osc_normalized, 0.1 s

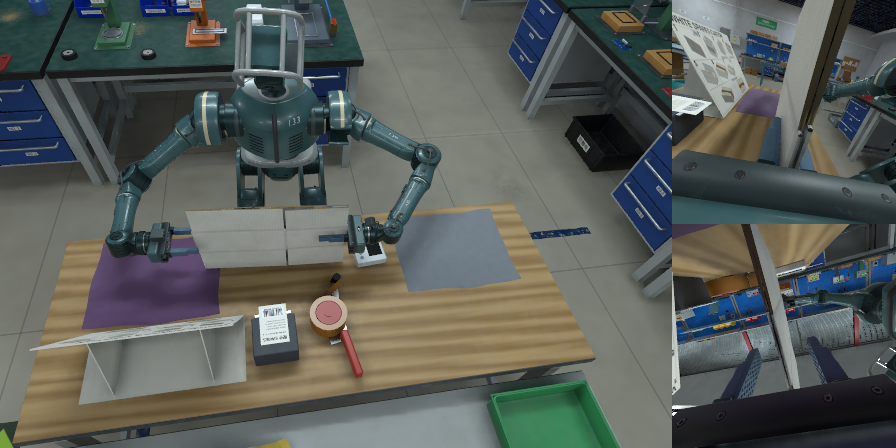R 464 -238 149, -1 100 -1, -100 -1 1, 60. L 467 132 153, 0 -100 -1, -100 0 1, 9. Base. Camera 1208 51 1167, -61 10 -79, 9 99 5

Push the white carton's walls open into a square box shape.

[0.002, 0.027, 0.000, 0.000, 0.000, 0.000, -0.08, 0.000, 0.000, 0.000, 0.000, 0.000, 0.000, 0.86, 0.000, 0.000, 0.000]
